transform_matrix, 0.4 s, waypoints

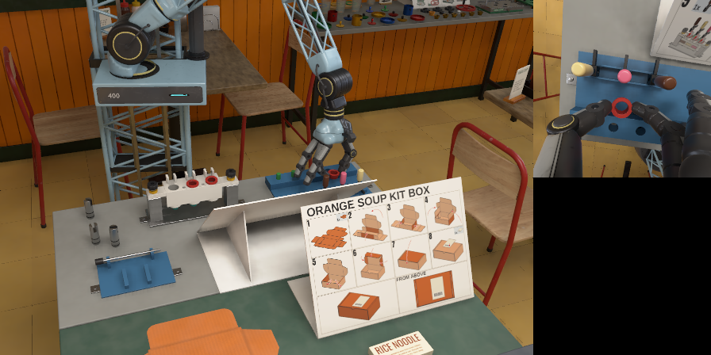R 391 624 861, 15 7 -99, 34 -94 -1, 31, tips 0 -29 176, 30 110 168, 0 25 178, -30 111 167. Base. Camera 1815 248 1786, -83 10 -55, 9 100 3
matrix: 0.928 0.339 0.151 0.391 0.333 -0.941 0.066 0.624 0.164 -0.011 -0.986 0.861; gripper: 0.031; thumb: 0.000 -0.029 0.176; index: 0.030 0.110 0.168; middle: 0.000 0.025 0.178; ring: -0.030 0.111 0.167
base: 0.000 0.000 0.000

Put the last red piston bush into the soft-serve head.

matrix: 0.964 0.255 0.081 0.411 0.252 -0.967 0.038 0.549 0.088 -0.017 -0.996 0.918; gripper: 0.017; thumb: 0.000 -0.025 0.175; index: 0.030 0.105 0.172; middle: 0.000 0.018 0.176; ring: -0.030 0.101 0.174
